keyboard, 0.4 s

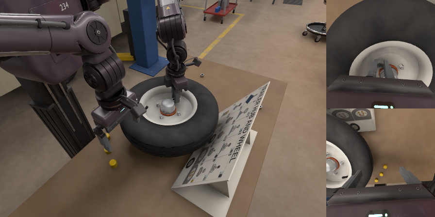R -131 416 322, -1 100 1, -55 1 -84, 110. L 34 506 565, 0 100 -1, 33 0 -94, 18. Base. Camera 664, -3 71 71, 100 4 0

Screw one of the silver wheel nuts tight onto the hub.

L> d1 s3 e18 z15
